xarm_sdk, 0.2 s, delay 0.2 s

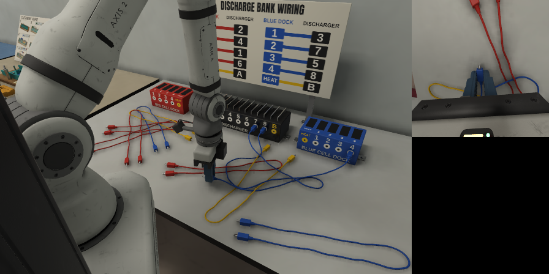R 268 -285 791, 0 0 -100, 85 -52 0, 12. Base. Camera -309 -173 1316, 82 -15 -56, -21 -98 -4
arm.set_servo_cartesian([268.3, -284.6, 790.7, -179.9, -0.2, 58.7])
arm.set_gripper_position(92)
base.move(0.0, 0.0, 0.0)

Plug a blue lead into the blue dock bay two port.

arm.set_servo_cartesian([266.6, -354.9, 841.9, -179.9, -0.2, 36.5])
arm.set_gripper_position(0)
base.move(-0.1, 0.0, 0.0)
